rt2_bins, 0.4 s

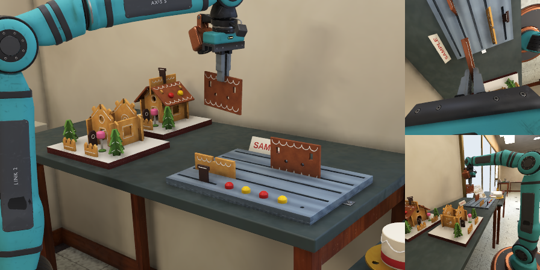R 624 -88 244, -2 7 -100, -99 -10 1, 7. Camera -232 -1210 474, 55 79 -27, 81 -58 -4

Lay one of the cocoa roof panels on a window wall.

0 106 187 147 151 146 80 237
